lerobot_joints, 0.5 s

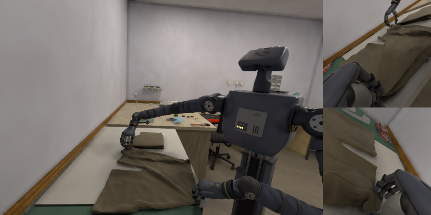R joints -14 73 7 61 128 -62 -83, 420 -624 49, 15 10 -98, 82 54 18, 40, tips 15 20 124, 21 74 125, 4 75 125, -12 75 122, -27 77 109. L joints 13 26 -48 119 43 -52 -4, 362 -54 26, -2 -36 -93, -49 81 -31, 0, tips 10 -51 120, 21 -56 126, 4 -59 128, -13 -47 122, -28 -49 109. Torso joints 698. Base. Camera 869 265 532, -62 -76 -20, -78 62 6
{"right_j1.pos": -14.3, "right_j2.pos": 73.2, "right_j3.pos": 7.2, "right_j4.pos": 61.0, "right_j5.pos": 127.9, "right_j6.pos": -61.5, "right_j7.pos": -83.2, "right_grip.pos": 41, "right_thumb_x.pos": 15.1, "right_thumb_y.pos": 19.8, "right_thumb_z.pos": 124.1, "right_index_x.pos": 21.3, "right_index_y.pos": 74.3, "right_index_z.pos": 124.9, "right_middle_x.pos": 4.0, "right_middle_y.pos": 74.5, "right_middle_z.pos": 125.0, "right_ring_x.pos": -12.5, "right_ring_y.pos": 74.8, "right_ring_z.pos": 121.9, "right_little_x.pos": -27.5, "right_little_y.pos": 76.7, "right_little_z.pos": 108.9, "left_j1.pos": 12.6, "left_j2.pos": 25.7, "left_j3.pos": -48.0, "left_j4.pos": 118.7, "left_j5.pos": 42.8, "left_j6.pos": -51.7, "left_j7.pos": -4.2, "left_grip.pos": 0, "left_thumb_x.pos": 10.4, "left_thumb_y.pos": -51.2, "left_thumb_z.pos": 119.8, "left_index_x.pos": 21.0, "left_index_y.pos": -55.6, "left_index_z.pos": 126.4, "left_middle_x.pos": 4.1, "left_middle_y.pos": -59.3, "left_middle_z.pos": 128.1, "left_ring_x.pos": -12.6, "left_ring_y.pos": -47.2, "left_ring_z.pos": 121.7, "left_little_x.pos": -28.0, "left_little_y.pos": -48.8, "left_little_z.pos": 109.4, "t1.pos": 697.6, "forward.pos": 0.0, "left.pos": 0.0, "turn_left.pos": 0.0}

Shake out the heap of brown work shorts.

{"right_j1.pos": -38.2, "right_j2.pos": 74.7, "right_j3.pos": 35.3, "right_j4.pos": 71.6, "right_j5.pos": 123.2, "right_j6.pos": -61.4, "right_j7.pos": -71.0, "right_grip.pos": 49, "right_thumb_x.pos": 15.1, "right_thumb_y.pos": 15.5, "right_thumb_z.pos": 124.1, "right_index_x.pos": 21.3, "right_index_y.pos": 77.6, "right_index_z.pos": 124.9, "right_middle_x.pos": 4.0, "right_middle_y.pos": 77.8, "right_middle_z.pos": 125.0, "right_ring_x.pos": -12.5, "right_ring_y.pos": 77.8, "right_ring_z.pos": 121.9, "right_little_x.pos": -27.5, "right_little_y.pos": 80.7, "right_little_z.pos": 108.8, "left_j1.pos": 12.6, "left_j2.pos": 25.7, "left_j3.pos": -48.0, "left_j4.pos": 118.9, "left_j5.pos": 42.7, "left_j6.pos": -51.8, "left_j7.pos": -4.1, "left_grip.pos": 0, "left_thumb_x.pos": 19.7, "left_thumb_y.pos": -73.3, "left_thumb_z.pos": 107.2, "left_index_x.pos": 19.6, "left_index_y.pos": -32.9, "left_index_z.pos": 116.1, "left_middle_x.pos": 4.7, "left_middle_y.pos": -43.2, "left_middle_z.pos": 119.7, "left_ring_x.pos": -12.6, "left_ring_y.pos": -47.2, "left_ring_z.pos": 121.7, "left_little_x.pos": -28.0, "left_little_y.pos": -49.3, "left_little_z.pos": 109.4, "t1.pos": 696.8, "forward.pos": 0.0, "left.pos": 0.0, "turn_left.pos": 0.0}
